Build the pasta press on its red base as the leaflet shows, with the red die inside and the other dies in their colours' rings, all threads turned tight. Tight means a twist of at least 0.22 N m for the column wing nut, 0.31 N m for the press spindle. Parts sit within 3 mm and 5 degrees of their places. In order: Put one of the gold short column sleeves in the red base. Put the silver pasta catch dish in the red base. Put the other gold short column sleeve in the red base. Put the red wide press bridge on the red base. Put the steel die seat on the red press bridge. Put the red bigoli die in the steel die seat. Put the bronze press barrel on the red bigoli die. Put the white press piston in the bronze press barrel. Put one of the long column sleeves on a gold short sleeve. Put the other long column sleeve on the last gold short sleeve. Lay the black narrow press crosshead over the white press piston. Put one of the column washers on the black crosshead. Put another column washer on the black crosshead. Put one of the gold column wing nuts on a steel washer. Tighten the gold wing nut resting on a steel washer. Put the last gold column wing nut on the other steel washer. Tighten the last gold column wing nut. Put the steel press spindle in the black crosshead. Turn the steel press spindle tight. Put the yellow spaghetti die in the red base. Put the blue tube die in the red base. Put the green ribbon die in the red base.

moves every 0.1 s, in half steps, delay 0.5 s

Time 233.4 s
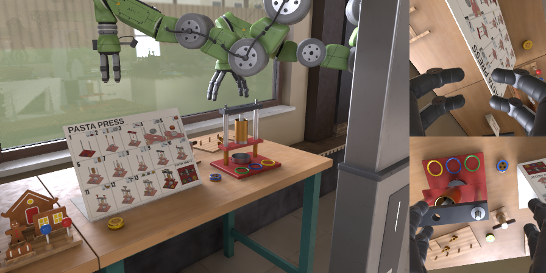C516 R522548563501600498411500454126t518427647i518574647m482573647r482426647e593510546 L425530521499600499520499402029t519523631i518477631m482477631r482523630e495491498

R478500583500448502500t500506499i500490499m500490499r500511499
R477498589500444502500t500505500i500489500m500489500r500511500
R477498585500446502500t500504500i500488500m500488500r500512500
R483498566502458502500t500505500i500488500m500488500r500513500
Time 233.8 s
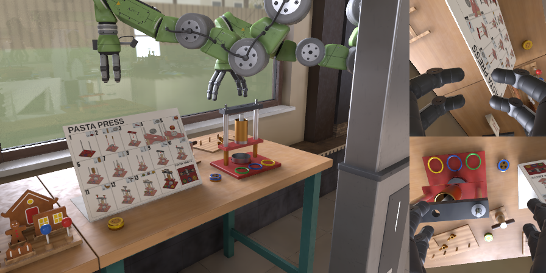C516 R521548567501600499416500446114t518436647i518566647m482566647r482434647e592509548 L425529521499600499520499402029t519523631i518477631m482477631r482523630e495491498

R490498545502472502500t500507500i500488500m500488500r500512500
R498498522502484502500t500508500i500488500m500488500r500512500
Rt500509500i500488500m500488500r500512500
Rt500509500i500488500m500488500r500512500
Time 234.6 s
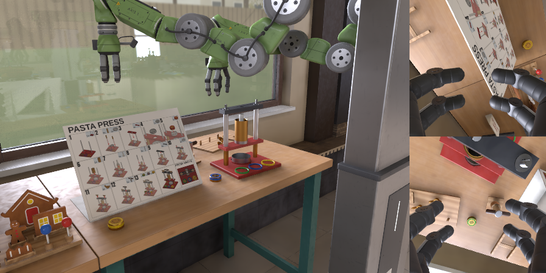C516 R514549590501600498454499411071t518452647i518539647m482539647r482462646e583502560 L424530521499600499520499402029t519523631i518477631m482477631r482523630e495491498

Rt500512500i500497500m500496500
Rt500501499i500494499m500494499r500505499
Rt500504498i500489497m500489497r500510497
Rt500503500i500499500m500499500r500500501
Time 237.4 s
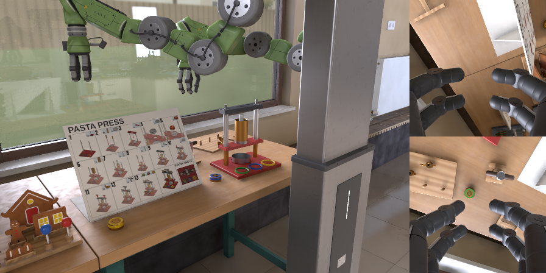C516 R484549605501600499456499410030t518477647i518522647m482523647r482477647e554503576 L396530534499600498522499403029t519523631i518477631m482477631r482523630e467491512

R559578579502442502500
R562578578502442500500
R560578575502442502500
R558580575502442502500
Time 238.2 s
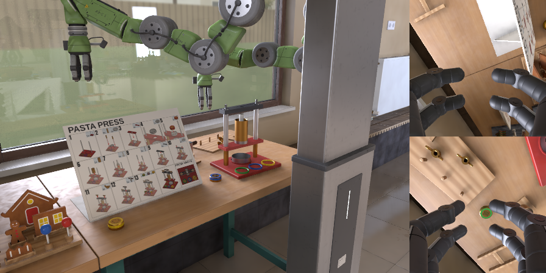C516 R503575631500600499520499402030t518477647i518522647m482523647r482477647e565514585 L396530534499600499522499403029t519523631i518477631m482477631r482523630e467491512

R549576559502450502500
R533560542502460502500
R522544524502472500500
R510522512504486501500
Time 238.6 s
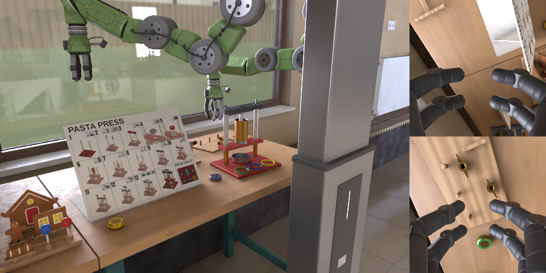C516 R514592647500600498559499419030t518477647i518522647m482523647r482477647e568519592 L396530534499600499522499403029t519523631i518477631m482477631r482523630e467491512

hold
hold
Re498516502
Re500514500
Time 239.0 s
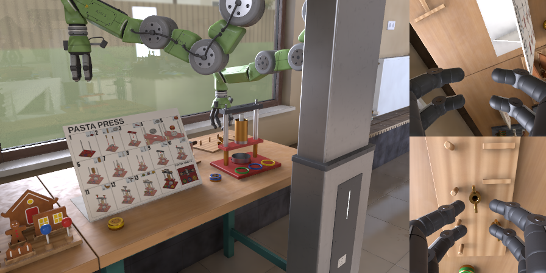C516 R521605656500600498579499439030t518477647i518522647m482523647r482477647e569521599 L396530534499600499522499403029t519523631i518477631m482477631r482523630e467491512

hold
hold
R502506498t500503500i500497500m500497500r500503500
R502516498t500505500i500495500m500495500r500505500
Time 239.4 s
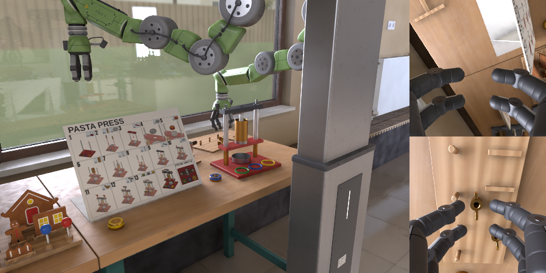C516 R522606657499600500581500441030t518477647i518522647m482523647r482477647e569522599 L396530534499600499522499403029t519523631i518477631m482477631r482523630e467491512

R502522498t500505500i500495500m500495500r500505500
R502522498t500505500i500495500m500495500r500505500
R502522498t500501500i500499500m500499500r500501500
R504520499t500507498i500490497m500490497r500510497
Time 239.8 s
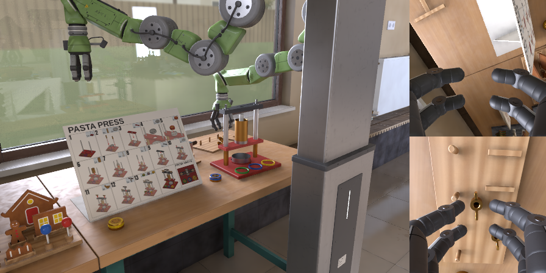C516 R522607657499600500580500441029t518477647i518522647m482523647r482477647e569524599 L396530534499600499522499403029t519523631i518477631m482477631r482523630e467492512

R504516501500500498500t500502500i500497500m500497500r500502500
R504514501t500507498i500491497m500491497r500509497
R502512498t500513495i500482492m500482492r500518492
R502512498t500499501i500502501m500502501r500499501
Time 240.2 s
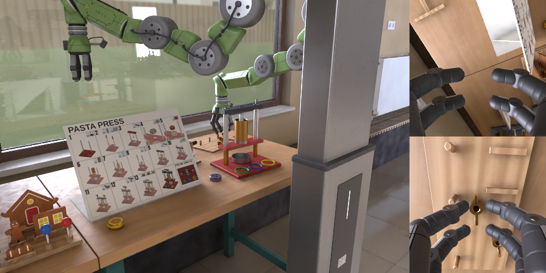C516 R521612656500600499580500441018t518483647i518517647m482517647r482483647e568525599 L396530534499600499522499403029t519523631i518477631m482477631r482523630e467492512

R502508498i500507503r500494503
Rt500493503i500509504m500508504r500491504
Rt500497501m500505502e505516497
Ri500502500m500501500r500498500
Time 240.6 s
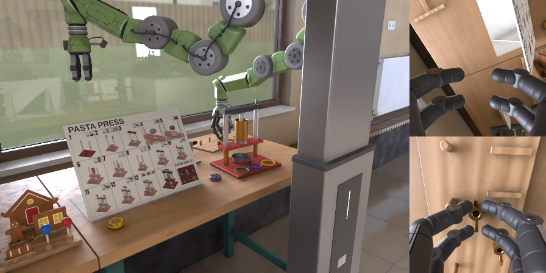C516 R522615657501600499580499441001t518490645i518508644m482508644r482492644e567525601 L396530534499600499522499403029t519523631i518477631m482477631r482523630e467492512

Ri500500499r500501499
Rt500504499i500495499m500496499r500504499
Rt500506500i500495500m500495500r500505500
Rm500495500
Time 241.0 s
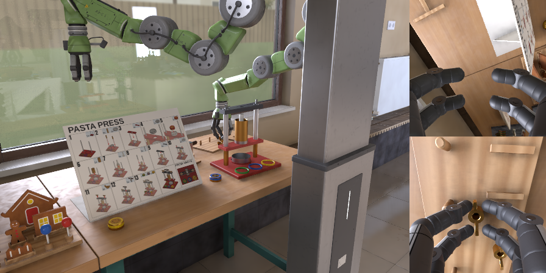C516 R521616657501600500580499441014t518485647i518515647m482515647r482485647e567526601 L396530534499600499522499403029t519523631i518477631m482477631r482523630e467492512

Rt500505500i500495500m500495500r500505500
Rt500506500i500495500m500495500r500505500
Rt500501500i500499500m500495500r500505500
Rt500505498i500493497m500493497r500507497
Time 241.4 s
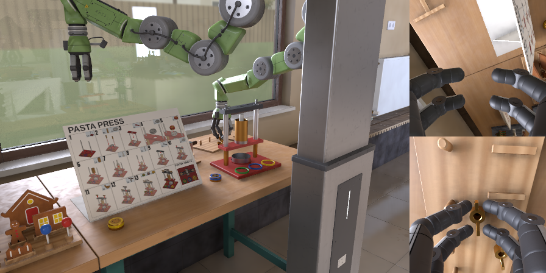C516 R521616657501600500580499441008t518488647i518512646m482512646r482487646e567527600 L396530534499600499522499403029t519523631i518477631m482477631r482523630e467492512

Rt500513493i500480489m500481490r500518490
Rt500521488i500470482m500471482r500529482
Rt500522486i500468480m500470480r500530480
Rt500521487i500469481r500530481
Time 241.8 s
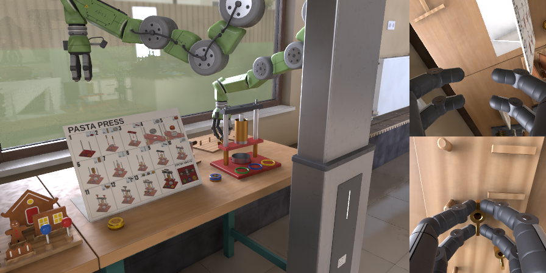C516 R521616657501600500580499441002t518492648i518510648m482509647r482491647e567527600 L396530534499600499522499403029t519523631i518477631m482477631r482523630e467492512

Rr500529482
Rt500520488
hold
hold
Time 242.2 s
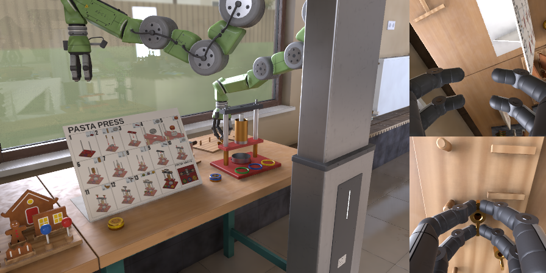C516 R522616657501600500580499441000t518494646i518508646m482507646r482492646e567527600 L396530534499600499522499403029t519523631i518477631m482477631r482523630e467492512

hold
R499478496500496502500
R490456488500490502500
R470438475500478500500
R450428461500464500500
R435420450500454500500
R428418445500450500500
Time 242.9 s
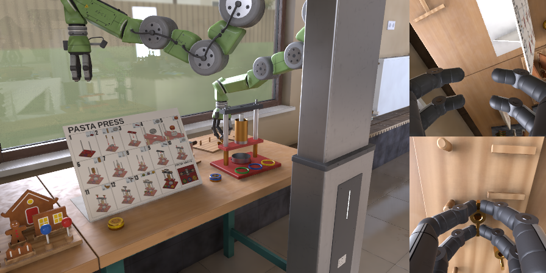C516 R521616656501600499581499441000t519494646i518508646m482507646r482492646e568527600 L396530534499600499522499403029t519523631i518477631m482477631r482523630e467492512

R425420442498450500500
R425420442498450500500e456462484
R428424445500452500500
R437432451500456500500
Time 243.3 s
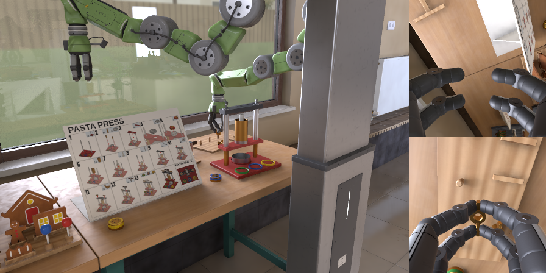C516 R514603651500600500590500457000t519494646i518508646m482507646r482492646e565523595 L397529534499600499522499403029t519523631i518477631m482477631r482523630e467492512

R450444461498466502500
R466460472498476502500
R484480485
R497492495500496500500
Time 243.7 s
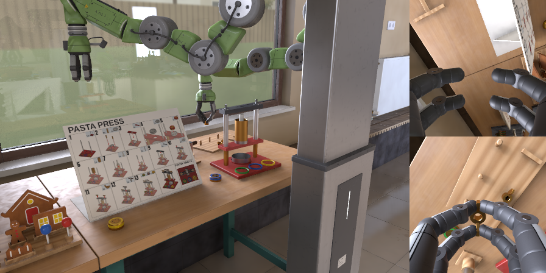C516 R497587639500600500600500491000t519494646i518508646m482507646r482492646e557516591 L396530534499600499522499403029t519523631i518477631m482477631r482523630e467492512

hold
hold
B499500500
B492498500
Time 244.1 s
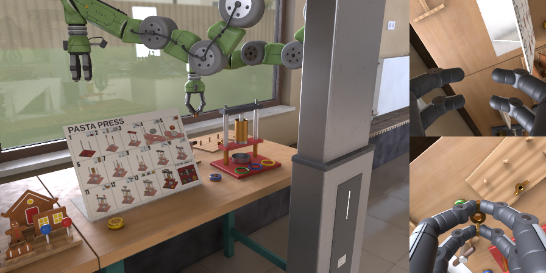C516 R487577632500600500599500514000t519494646i518508646m482507646r482492646e552510589 L396530534499600499522499403029t519523631i518477631m482477631r482523630e467492512

B479494500
B464489501
B452486501
B444484501
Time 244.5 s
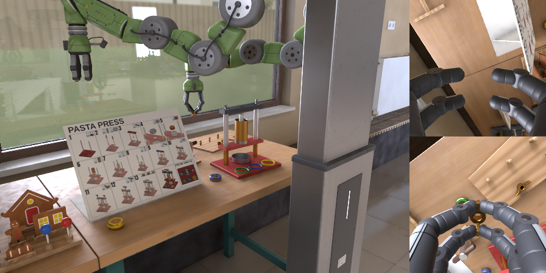C516 R487577632500600500599500514000t519494646i518508646m482507646r482492646e552510589 L396530534499600499522499403029t519523631i518477631m482477631r482523630e467492512

B440483500
B442483500
B450485501
B460489501
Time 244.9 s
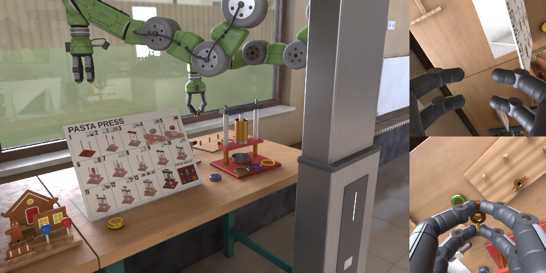C516 R494578627501600499599499514000t519494646i518508646m482507646r482492646e563510581 L403531529500600498522498403029t519523631i518477631m482477631r482523630e479491504

B474493501
B489497500
hold
hold
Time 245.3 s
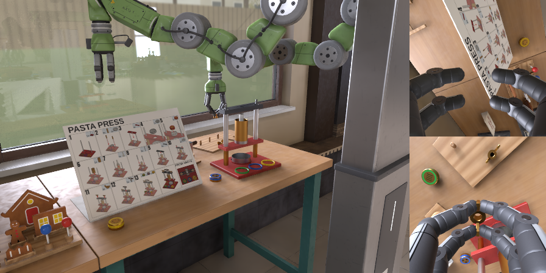C516 R517576610500600500599500514000t519494646i518508646m482507646r482492646e582510567 L427528512499600499523499403029t519523631i518477631m482477631r482523630e497492490

hold
hold
hold
hold
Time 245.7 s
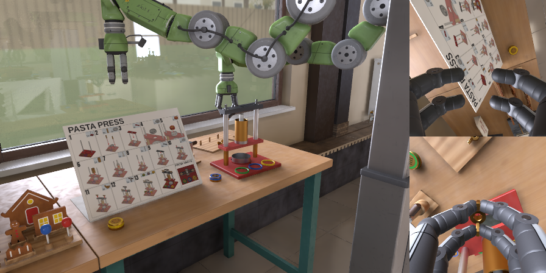C516 R524577605500600500599500515000t519494646i518508646m482507646r482492646e587509563 L433529506499600499523499403029t519523631i518477631m482477631r482523630e503492486

hold
hold
hold
hold
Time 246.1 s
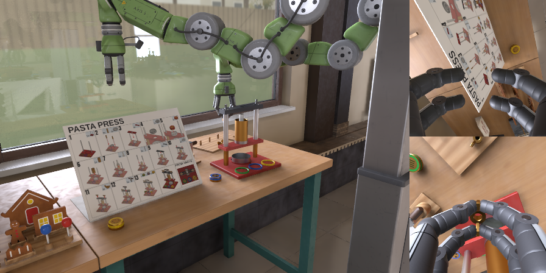C516 R522578606501600499599500515000t519494646i518508646m482507646r482492646e588510563 L432530508499600498523499403029t519523631i518477631m482477631r482523630e503492486

R503474484500494500500e501502492
R502448466500486500500e503506482
R501424449502478502500e502500476
R498416439500472500500
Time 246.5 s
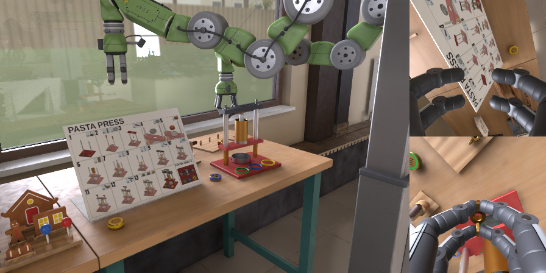C516 R523577605500600500599500515000t519494646i518508646m482507646r482492646e588510563 L433529507499600499523499403029t519523631i518477631m482477631r482523630e503492486

R495410432500468500500
R494416426500468500500
R494426418500468500500
R497440410498468498500e500480462
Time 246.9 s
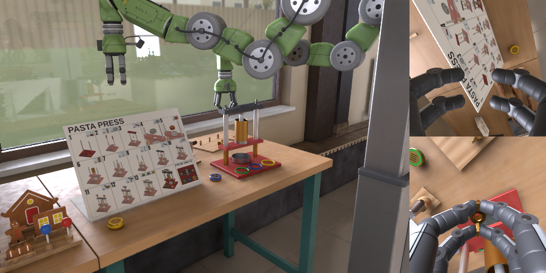C516 R522571602500600500598500521000t519494646i518508646m482507646r482492646e589511560 L432530507499600498523499403029t519523631i518477631m482477631r482523630e503492486

R499460409498472498500
R500478417498476500500
R503498438498480500500
R503510460500486500500
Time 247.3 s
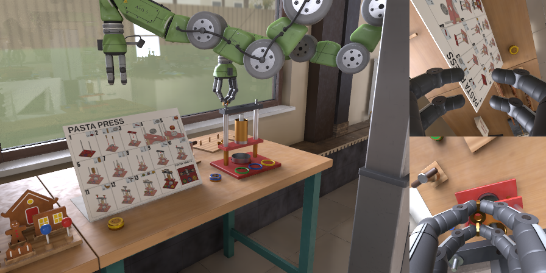C516 R521554588499600501591501541000t519494646i518508646m482507646r482492646e590504552 L432530507499600499523499403029t519523631i518477631m482477631r482523630e503492486

R503510482
R503504494498498500500 L504498501
hold
hold
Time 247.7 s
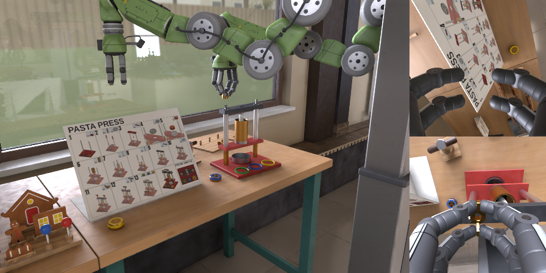C516 R520547570499600500582500557000t519494646i518508646m482507646r482492646e591503545 L432530507499600499523499403029t519523631i518477631m482477631r482523630e503492486

R505504497502500498500
R505512495
R505518497
R504516501
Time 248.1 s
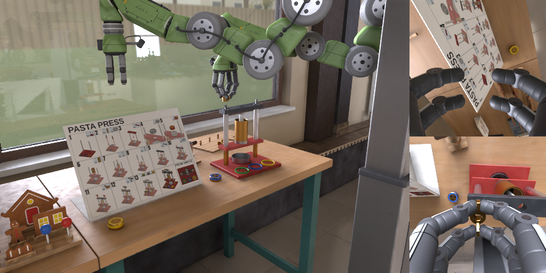C516 R520549567500600499579500561000t519494646i518508646m482507646r482492646e592504544 L432530507499600499523499403029t519523631i518477631m482477631r482523630e503492486

R506510501
Rt500519489m500470481
hold
hold
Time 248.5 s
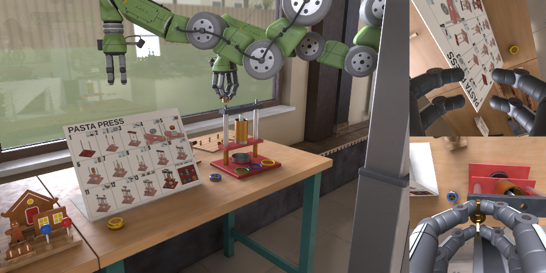C516 R520551566501600500579499561000t519494646i518508646m482507646r482492646e592505543 L432530507499600499523499403029t519523631i518477631m482477631r482523630e503492486

R502504498
R502510498500506500500
R504510499500534500500
R504502501502566500500
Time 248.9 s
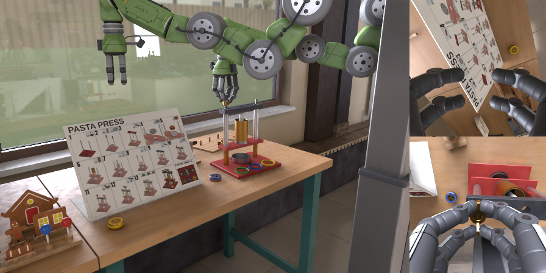C516 R520553567501600500579499561000t519494646i518508646m482507646r482492646e592506543 L432530507499600499523499403029t519523631i518477631m482477631r482523630e503492486

R504498501502584500500
R504498501500582500500
R504498501500554500500
R504498501500522500500
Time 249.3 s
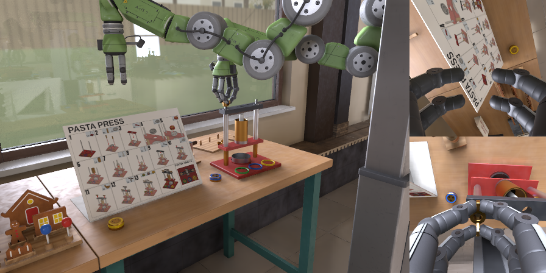C516 R520554566501600500581499558000t519494646i518508646m482507646r482492646e592508543 L432530507499600499523499403029t519523631i518477631m482477631r482523630e503492486

hold
hold
Rt500515492i500476487m500476486r500522488
Rt500505498i500491497m500491497r500508497
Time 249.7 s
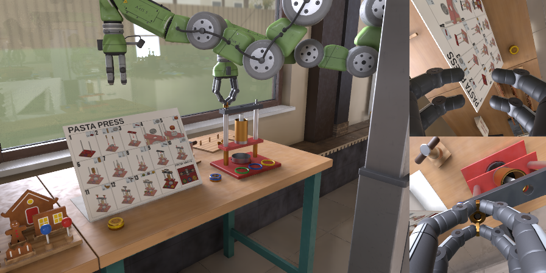C516 R520555566501600500600499507000t519493646i518508646m482507646r482492646e591511544 L432530507499600499523499403029t519523631i518477631m482477631r482523630e503492486

Rt500499500i500501500m500501500r500499500
Rt500499500i500501500m500501500r500499500
Rt500499499i500502499m500502499r500499499
Rt500498499i500502499m500502499r500499499
Rt500494500i500505500m500506500r500495500
Rt500491500i500509500m500509500r500491500
Ri500507501r500492501
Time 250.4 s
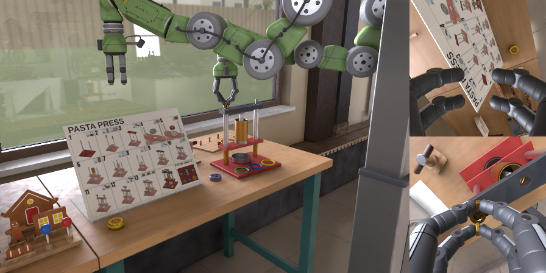C516 R520554567501600500600499503003t519491647i518510647m482509647r482490646e591511544 L433530507499600499523499403029t519523631i518477631m482477631r482523630e503492486

Rt500495500
R502496498
R502482498
R504468499m500501501
R504462501
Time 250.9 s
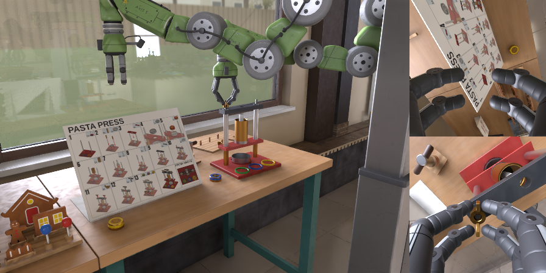C516 R520555567501600500600499503016t518484646i518516646m482515646r482484646e591511544 L432530507499600499523499403029t519523631i518477631m482477631r482523630e503492486

R504468501
R504480501
hold
hold
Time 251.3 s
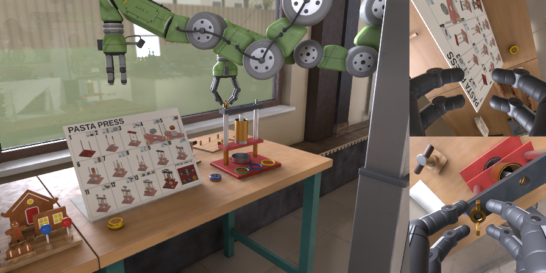C516 R520552567501600500600499503022t518481646i518519647m482519646r482481647e591509544 L432530507499600499523499403029t519523631i518477631m482477631r482523630e503492486

hold
Rt500503501i500500501m500499500r500500501
Rt500516502i500499504m500496504r500500504
Rt500536498i500494507m500499508r500501508
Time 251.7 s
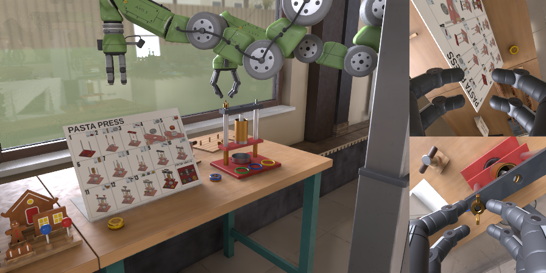C516 R520547567501600500600499503022t518481646i518519647m482520647r482481647e590506544 L432530507499600499523499403029t519523631i518477631m482477631r482523630e503492486

Rt500552487i500491507m500493508r500509507
R504498499t500546482i500492505m500492504r500511504
Rt500530484i500491501m500492501r500510501
Rt500519487i500487499m500495500r500506500
Rt499508494i500488499m500497499r500504499
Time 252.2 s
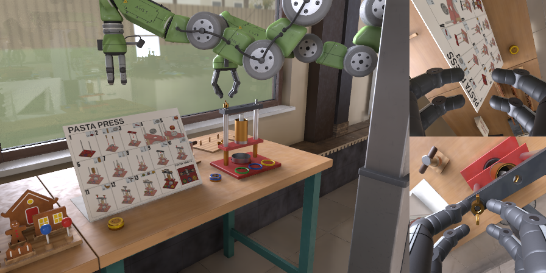C516 R520547567501600500600499503007t519496649i518519651m482519651r482480651e590506544 L432530507499600499523499403029t519523631i518477631m482477631r482523630e503492486

Rt497503496i500475491m500488491r500512491
Rt488491500i500476475m500494476r500505476
Rt485483501i500479458m500498460r500497460
Rt485480501i500487456m500504460r500495463
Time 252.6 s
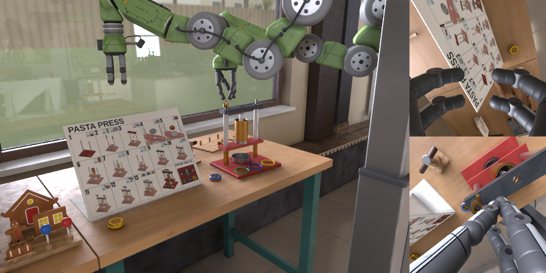C516 R520547567501600500600499503000t519523643i518532658m482512656r482489655e590506544 L432530507499600499523499403029t519523631i518477631m482477631r482523630e503492486

Rt493485501i500495468m500503475r500495475
Rt496492500i500504490m500504491r500496488
Rt499498500i500503497m500503497r500497495
Rt499500500i500500498m500502496
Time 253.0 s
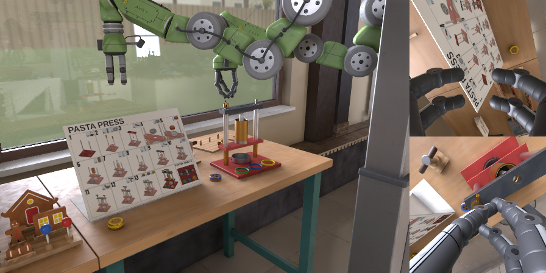C516 R520547567501600500600499503000t508513645i518519642m482506637r482494636e590506544 L432530507499600499523499403029t519523631i518477631m482477631r482523630e503492486

R492506501t500502499
R473518502i500499498
R469530503t500501500
R479538503
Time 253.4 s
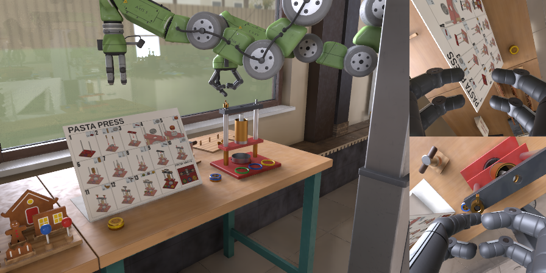C516 R520547567501600500600499503000t500498646i518512611m482510612r482489609e590506544 L432530507499600499523499403029t519523631i518477631m482477631r482523630e503492486

R497532508t500501501
R511516516t500500501i500499500
R525502522
R537498521
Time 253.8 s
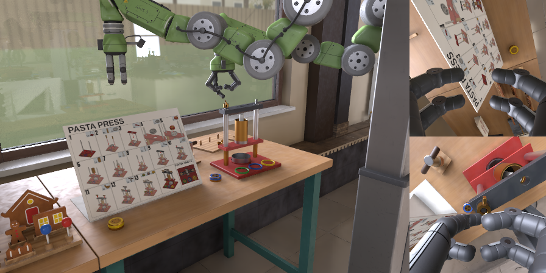C516 R516551567502600500600498503000t500500645i518512609m482511608r482489608e586507545 L433529507499600499523499403029t519523631i518477631m482477631r482523630e503492486

R545498510
R548498494
R543500475
R529500458t500504499
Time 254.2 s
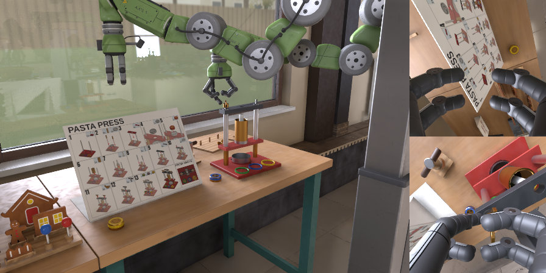C516 R516555570502600500600498503000t500500647i518511609m482511608r482489608e587510546 L432530507499600499523499403029t519523631i518477631m482477631r482523630e503492486

R510500451t500504498
R488498453
R468498464t499501499
R454500482
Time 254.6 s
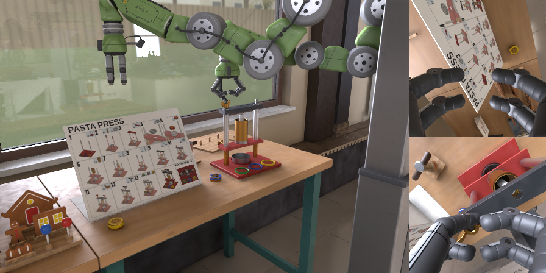C516 R524555570501600500600499503000t501497648i518511609m482511608r482489608e595513544 L432530507499600499523499403029t519523631i518477631m482477631r482523630e503492486

R454502506t498497501
R462502530t499495502
R482500546t500495502
R505498552t500497501
